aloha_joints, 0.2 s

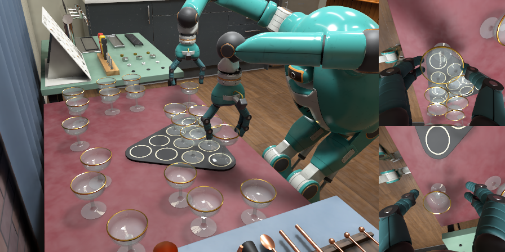R joints 140 62 -105 96 112 -75 69, 547 -145 855, 1 1 -100, 98 -22 1, 91, tips 0 -55 145, 12 54 147, -12 54 147. L joints 127 74 -91 90 -75 85 41, 572 264 858, 0 0 -100, 100 -1 0, 71, tips 0 46 145, 12 -42 146, -12 -42 147. Torso joints 327. Base. Camera 908 927 1290, -29 -82 -49, -95 32 1
[2.221, 1.299, -1.593, 1.577, -1.307, 1.484, 0.723, 0.56, 0.000, 0.046, 0.145, 0.012, -0.042, 0.146, -0.012, -0.042, 0.147, 2.448, 1.082, -1.840, 1.678, 1.955, -1.301, 1.213, 0.73, 0.000, -0.055, 0.145, 0.012, 0.054, 0.147, -0.012, 0.054, 0.147, 0.327, 0.000, 0.000, 0.000]

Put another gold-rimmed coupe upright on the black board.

[2.242, 1.273, -1.593, 1.634, -1.298, 1.474, 0.974, 0.45, 0.000, 0.037, 0.145, 0.012, -0.036, 0.147, -0.012, -0.034, 0.146, 2.478, 1.186, -1.893, 1.787, 1.940, -1.273, 1.347, 0.73, 0.000, -0.056, 0.145, 0.012, 0.054, 0.147, -0.012, 0.054, 0.147, 0.327, 0.000, 0.000, 0.000]
